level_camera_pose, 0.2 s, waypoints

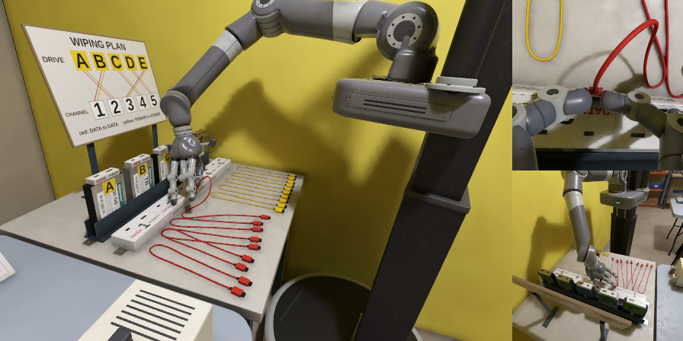R -175 399 766, 24 95 -19, -20 -14 -97, 7, tips 0 -18 159, 30 95 176, 0 13 160, -30 95 176. Base. Camera 454, 3 39 92, 100 -8 0
R456600442524595481480486403007t500500500i500500500m500500500r500500500 B500500500

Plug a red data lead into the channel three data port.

R454598442514598485476489404000t500511493i500501500m500483489
